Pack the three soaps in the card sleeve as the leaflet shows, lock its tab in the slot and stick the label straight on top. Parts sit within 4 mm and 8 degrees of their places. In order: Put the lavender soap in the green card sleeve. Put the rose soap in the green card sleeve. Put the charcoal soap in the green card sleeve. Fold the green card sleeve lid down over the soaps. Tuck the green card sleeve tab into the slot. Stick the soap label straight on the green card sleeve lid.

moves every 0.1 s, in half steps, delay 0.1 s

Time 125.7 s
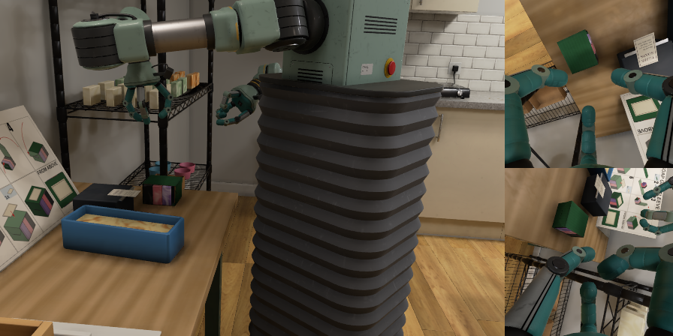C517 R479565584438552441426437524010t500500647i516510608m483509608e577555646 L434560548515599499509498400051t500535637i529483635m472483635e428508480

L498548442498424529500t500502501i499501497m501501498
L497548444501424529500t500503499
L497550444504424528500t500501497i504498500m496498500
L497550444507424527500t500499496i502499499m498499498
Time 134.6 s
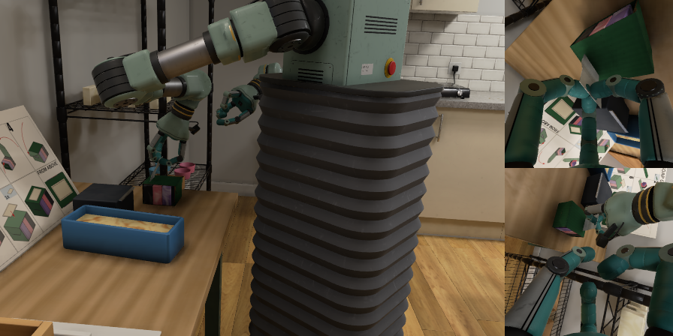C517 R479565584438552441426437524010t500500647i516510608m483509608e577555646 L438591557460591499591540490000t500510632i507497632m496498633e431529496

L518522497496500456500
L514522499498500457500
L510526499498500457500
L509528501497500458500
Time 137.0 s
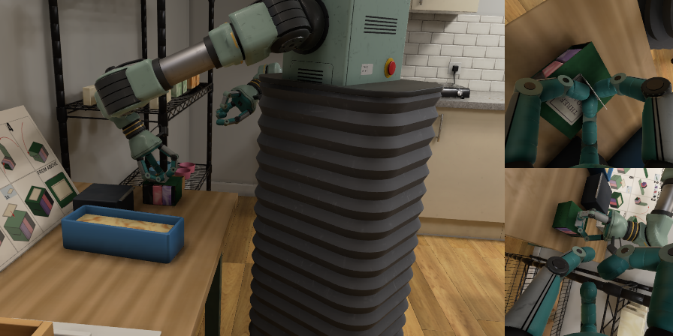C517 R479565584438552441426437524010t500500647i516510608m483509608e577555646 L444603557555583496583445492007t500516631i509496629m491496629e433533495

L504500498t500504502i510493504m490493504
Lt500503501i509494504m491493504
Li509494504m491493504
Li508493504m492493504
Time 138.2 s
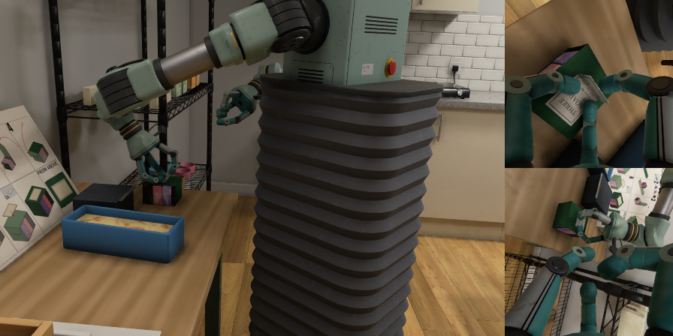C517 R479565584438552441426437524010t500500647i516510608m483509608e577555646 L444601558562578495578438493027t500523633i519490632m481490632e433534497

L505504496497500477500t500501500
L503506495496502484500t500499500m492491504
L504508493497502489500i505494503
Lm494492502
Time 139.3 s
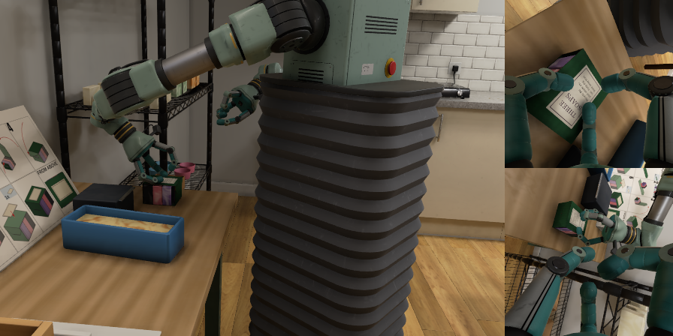C517 R479565584438552441426437524010t500500647i516510608m483509608e577555646 L444600558571570494570429494035t500524632i523486634m477487634e434534503

L519488493504500533500t500496498i492505495m508504496
L527490493503500542500i493504496
L534496495505500545500t500497499i495503498
L534502497505500545500t500501502i501499503m498499503
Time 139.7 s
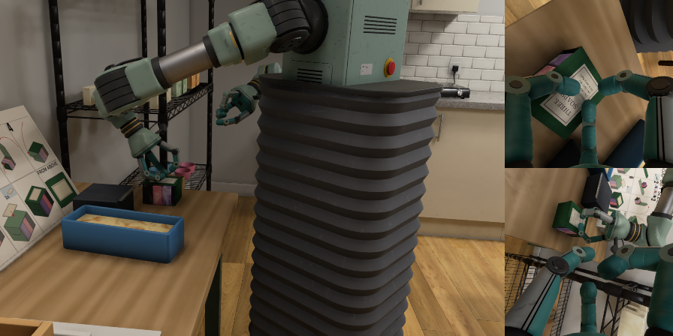C517 R479565584438552441426437524010t500500647i516510608m483509608e577555646 L446600557559581495581441493021t500520630i516491629m485491630e433532495

L529508499504500540500t500502502i502499503m499499503
L522510499503500530500t500499501i499501501m502501501
L514512499502500520500t500500501i502499501m498499501
L507508500
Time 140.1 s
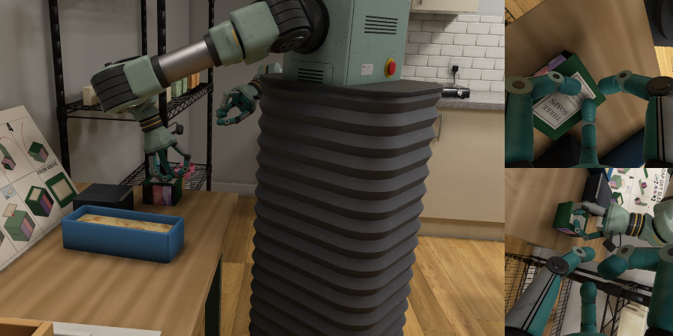C517 R479565584438552441426437524010t500500647i516510608m483509608e577555646 L450602557538593496592462492021t500520632i516491631m485491632e433531490

L503496499
L496484500i501499501
L478478501
L458480503
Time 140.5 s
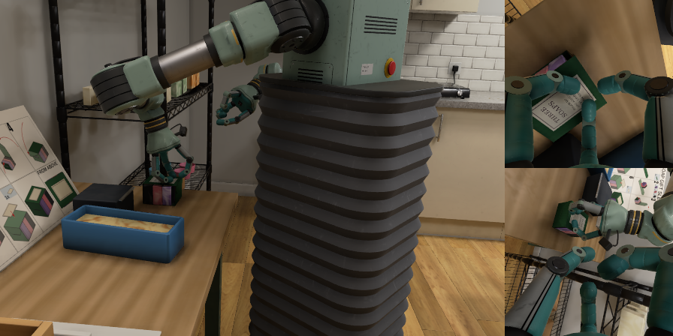C517 R479565584438552441426437524010t500500647i516510608m483509608e577555646 L450602557534594497594466492023t500520633i517490632m483490632e433531489

L443492505
L440502506
L458510503
L478512501
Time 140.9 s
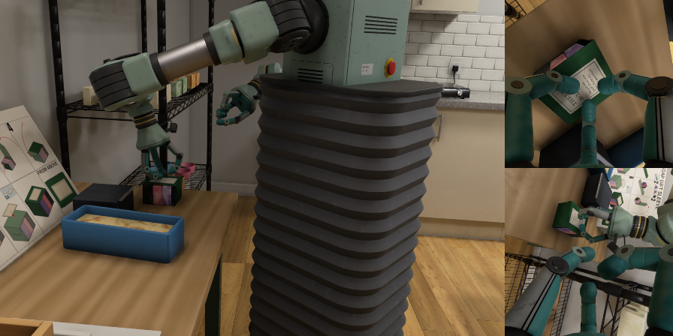C517 R479565584438552441426437524010t500500647i516510608m483509608e577555646 L442601557534594497594466492024t500520633i517490632m483490632e432530491

L496512500
L502510501
L503504499500500500500
hold
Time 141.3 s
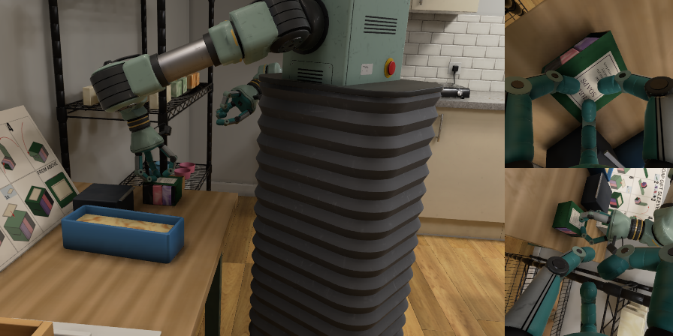C517 R479565584438552441426437524010t500500647i516510608m483509608e577555646 L439603558534594497594466492023t500520633i517490632m483490632e432531492

Lm500499501
hold
hold
L504490498500500504500i501499501
L505476499499500509500
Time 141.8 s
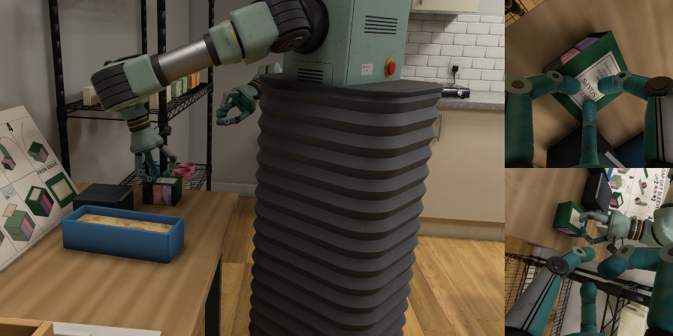C517 R479565584438552441426437524010t500500647i516510608m483509608e577555646 L439603558534594497594466492023t500520633i517491632m483491632e432531492

L508444498501500517500m500499501
L514412499502500527500
L523386497504500533500e482442484
L533376496504500535500e482438491
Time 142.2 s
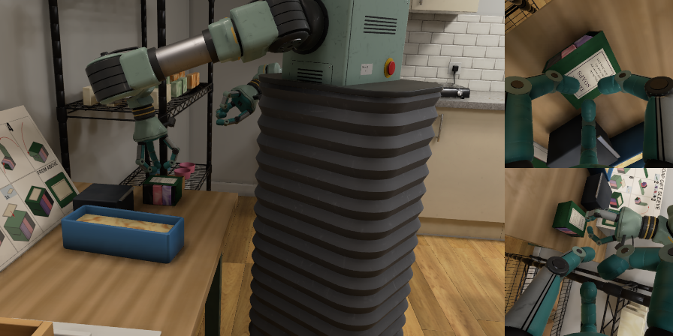C517 R479565584438552441426437524010t500500647i516510608m483509608e577555646 L440594558523597498597477491024t500520633i518490633m483490633e431526490

L540388496504500535500
L543408495503500534500
L533442496
L517472499500500512500
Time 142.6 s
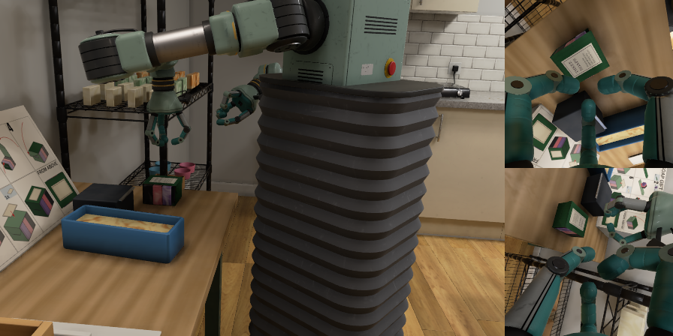C517 R479565584438552441426437524010t500500647i516510608m483509608e577555647 L445576557503600500600497491024t500520633i518490633m483490633e428516488

L507490500
hold
hold
hold
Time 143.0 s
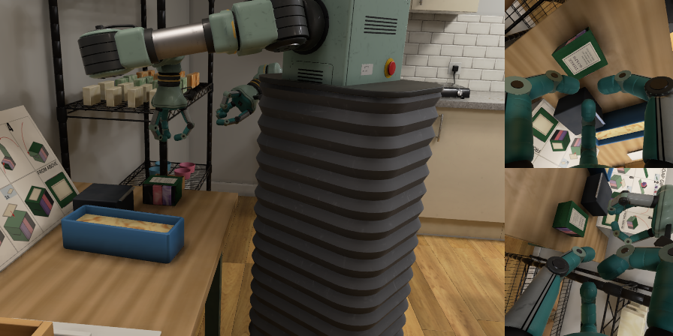C517 R479565584438552441426438524010t500500647i516510608m483509608e577555647 L446574557500600500600500491024t500520633i518490633m483490633e427514489

hold
hold
hold
hold
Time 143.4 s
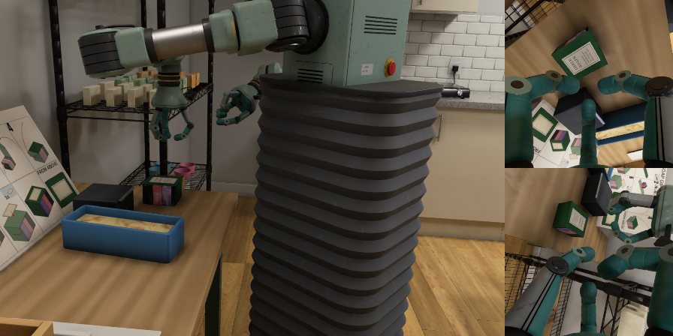C517 R479565584438552441426437524010t500500647i516510608m483509608e577555647 L447574557500600500600500491024t500520633i518490633m483490633e427514489

hold
hold
hold
hold
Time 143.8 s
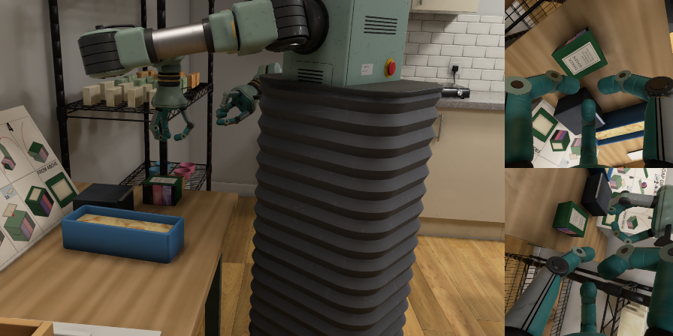C517 R479565584438552441426437524010t500500647i516510608m483509608e577555647 L447574557500600500600500491024t500520633i518490633m483490633e427514489

done
